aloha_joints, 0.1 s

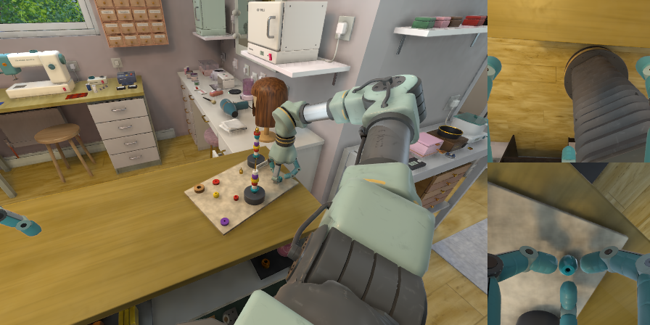R joints 10 103 -38 88 -96 75 -8, 298 -657 23, 0 0 -100, -91 42 0, 27, tips 0 -21 133, 19 11 133, -19 11 133. L joints 113 14 -87 91 -109 121 -52, 452 7 262, 0 0 -100, 0 -100 0, 142, tips 0 82 147, 71 -41 147, -71 -41 147. Torso joints 304. Head -57 36. Camera 73 -77 535, 44 -68 -59, -83 -55 0
[1.969, 0.241, -1.510, 1.595, -1.904, 2.115, -0.903, 1.00, 0.000, 0.082, 0.147, 0.071, -0.041, 0.147, -0.071, -0.041, 0.147, 0.173, 1.800, -0.655, 1.531, -1.670, 1.315, -0.137, 0.19, 0.000, -0.021, 0.133, 0.019, 0.011, 0.133, -0.019, 0.011, 0.133, 0.304, -0.988, 0.624]

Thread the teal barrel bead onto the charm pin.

[1.969, 0.242, -1.510, 1.596, -1.904, 2.115, -0.902, 1.00, 0.000, 0.082, 0.147, 0.071, -0.041, 0.147, -0.071, -0.041, 0.147, 0.168, 1.786, -0.660, 1.529, -1.678, 1.300, -0.125, 0.12, 0.000, -0.016, 0.133, 0.015, 0.009, 0.133, -0.015, 0.009, 0.133, 0.304, -0.987, 0.625]
